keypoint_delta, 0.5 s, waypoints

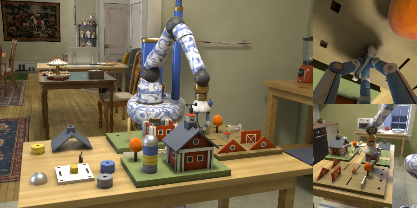R 218 464 1607, 0 100 0, 33 0 -94, 0, tips 0 -10 146, 6 5 146, -6 5 146. Base. Camera 488, 0 21 98, 100 -2 0

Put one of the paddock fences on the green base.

R489461500498501508503501492t500521486i488485489m514485488
